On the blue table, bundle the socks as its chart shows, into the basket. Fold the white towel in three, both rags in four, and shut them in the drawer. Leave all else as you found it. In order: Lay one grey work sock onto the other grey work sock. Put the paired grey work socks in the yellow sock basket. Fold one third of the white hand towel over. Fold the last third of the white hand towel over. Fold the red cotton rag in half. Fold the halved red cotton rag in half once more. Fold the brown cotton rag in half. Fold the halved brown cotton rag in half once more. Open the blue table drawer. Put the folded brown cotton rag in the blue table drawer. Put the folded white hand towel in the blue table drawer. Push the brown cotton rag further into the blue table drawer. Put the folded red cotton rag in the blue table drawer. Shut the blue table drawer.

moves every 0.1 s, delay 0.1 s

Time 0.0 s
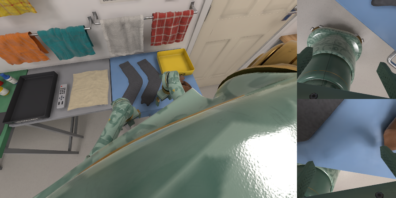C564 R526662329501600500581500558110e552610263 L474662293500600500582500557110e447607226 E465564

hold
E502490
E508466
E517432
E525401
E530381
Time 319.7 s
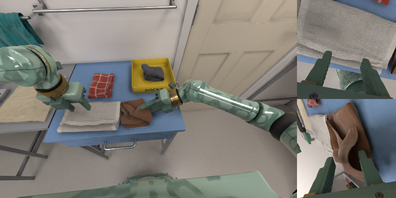C555 R495609313415553493553585505040e605580282 L435594304500600507600500509050e373524265 E495555

R501500500500500500487
R501501500500500500473
R500502500
R500502499500500500493
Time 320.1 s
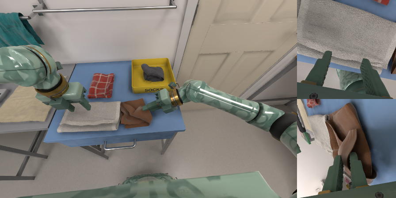C555 R495609313415553493553585505013e605580281 L435594304500600507600500509050e373524265 E495555

R500502499500500500493
R501501500500500500495
hold
R500500500
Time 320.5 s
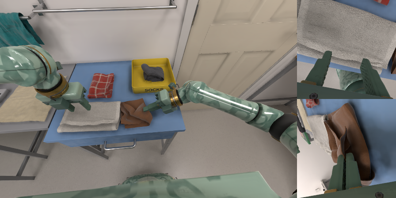C555 R495610313415553493553585505002e605580281 L435594304500600507600500509050e373524265 E495555

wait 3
R500499498501498499500
R499498497503495498500
R498497497504491496500
R497496496505489495500
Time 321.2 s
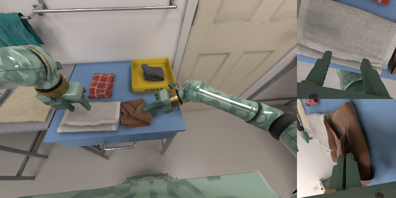C555 R495610312416554491553584508002e604580282 L435594304500600507600500509050e373524265 E495555

R497496495506488494500
R497496495507487494500
R497497495507486494500
R496498495507486494500
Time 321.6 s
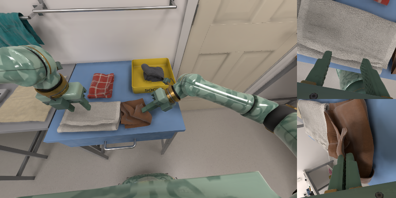C555 R494609311423561482557578524002e601577288 L435594304500600507600500509050e373524265 E495555

R496498494507486494500
R497499494508486494500
R497499494507486494500
R497499493507486494500
